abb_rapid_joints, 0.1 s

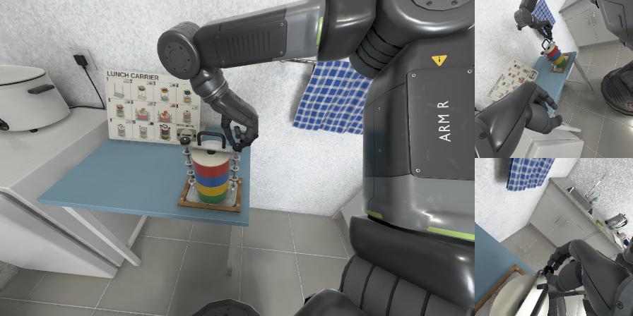R joints 150 26 -131 98 125 -112 166, 423 -238 1036, 1 0 -100, -46 -89 0, 12, tips 15 33 124, 24 60 125, 6 59 126, -10 40 65, -22 39 60. L joints 135 74 -91 94 132 -96 -41, 393 338 1102, 0 -1 -100, -25 97 -1, 5, tips 15 -32 124, 15 -62 126, 6 -43 74, -10 -40 66, -22 -39 59. Torso joints 191. Base. Head -31 35. Camera 142 -44 1282, 61 -43 -67, -52 -85 8
T_ROB_R: MoveAbsJ [149.8,26.3,-130.6,97.6,124.9,-112.1,165.9], vmax, fine, tool0;
T_ROB_R: g_MoveTo 11.6;
T_ROB_R: Set_thumb [15.1,33.4,123.9];
T_ROB_R: Set_index [24.1,60.4,125.1];
T_ROB_R: Set_middle [6.3,59.5,125.7];
T_ROB_R: Set_ring [-9.5,40.0,65.5];
T_ROB_R: Set_little [-21.5,39.1,59.8];
T_ROB_L: MoveAbsJ [134.6,73.5,-90.6,94.3,132.4,-96.0,-40.6], vmax, fine, tool0;
T_ROB_L: g_MoveTo 5.4;
T_ROB_L: Set_thumb [15.4,-32.2,124.4];
T_ROB_L: Set_index [15.3,-61.7,125.8];
T_ROB_L: Set_middle [6.3,-43.4,74.5];
T_ROB_L: Set_ring [-9.7,-40.2,65.9];
T_ROB_L: Set_little [-21.5,-39.4,59.5];
Set_torso [191.4];
Set_base [0.0,0.0,0.0];
Set_head [-31.4,34.6];

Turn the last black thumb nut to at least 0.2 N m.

T_ROB_R: MoveAbsJ [150.9,28.3,-127.9,102.6,118.6,-110.9,157.0], vmax, fine, tool0;
T_ROB_R: g_MoveTo 13.5;
T_ROB_R: Set_thumb [15.1,33.3,123.8];
T_ROB_R: Set_index [24.1,60.5,125.1];
T_ROB_R: Set_middle [6.3,64.0,128.7];
T_ROB_R: Set_ring [-9.6,40.0,65.1];
T_ROB_R: Set_little [-21.2,39.1,59.0];
T_ROB_L: MoveAbsJ [134.6,73.5,-90.5,94.4,132.4,-96.0,-40.4], vmax, fine, tool0;
T_ROB_L: g_MoveTo 5.6;
T_ROB_L: Set_thumb [15.2,-31.7,124.5];
T_ROB_L: Set_index [15.3,-61.6,125.8];
T_ROB_L: Set_middle [6.1,-43.5,74.4];
T_ROB_L: Set_ring [-9.8,-40.2,66.6];
T_ROB_L: Set_little [-21.2,-38.7,59.7];
Set_base [0.2,0.0,0.0];
